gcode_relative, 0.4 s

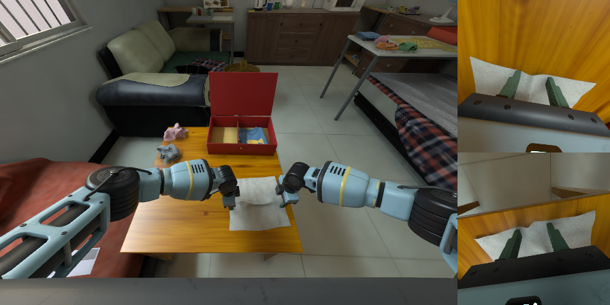R 502 -238 554, 0 4 -100, -100 -6 0, 52. L 491 -10 554, 1 -10 -99, 100 7 0, 52. Base. Head 0 50. Camera 215 0 1226, 64 0 -77, 0 -100 0

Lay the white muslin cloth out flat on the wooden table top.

T1 G91 G1 X-0.1 Y-0.1 Z-0.5 A0.0 B0.0 C0.0 S42.2
T2 G91 G1 X0.0 Y0.0 Z0.0 A0.1 B-0.1 C0.0 S42.1
